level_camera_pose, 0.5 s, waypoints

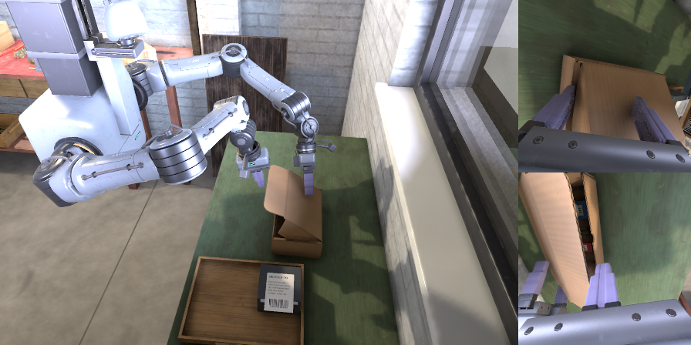R 3 815 865, 24 97 6, -97 24 2, 0. L 167 887 911, 8 86 -51, -9 -51 -86, 87. Base. Camera 1000, 0 67 74, 100 0 0
R501704466524597506403524502000 L542722478508586449491449414087 B500500500

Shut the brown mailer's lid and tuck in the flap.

R501704468522597508403521512000 L540725478507586449491449414088
